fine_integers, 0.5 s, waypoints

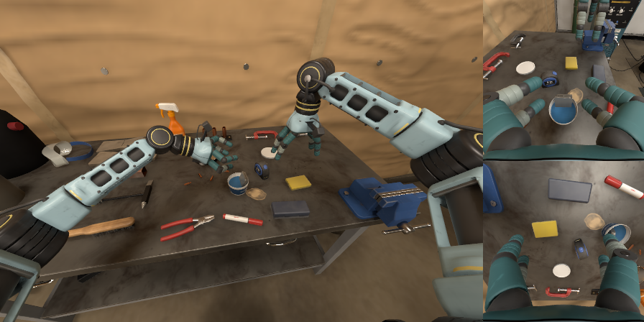R 523 -251 202, 0 0 -100, 0 100 0, 112, tips 19 -66 131, 19 66 131, -19 66 131, -19 -66 131. L 562 -51 176, 9 -90 -43, -99 -10 0, 56, tips 19 36 118, 19 -36 118, -19 -36 118, -19 35 118. Camera 139 -14 514, 75 -12 -65, -16 -99 0
52256,-25142,20181,7,-31393,6,11170,1859,-6585,13116,1857,6569,13122,-1857,6569,13122,-1857,-6570,13121,56167,-5131,17636,16187,-14590,10271,5579,1857,3620,11833,1857,-3578,11808,-1857,-3575,11845,-1857,3533,11833

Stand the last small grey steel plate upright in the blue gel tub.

done
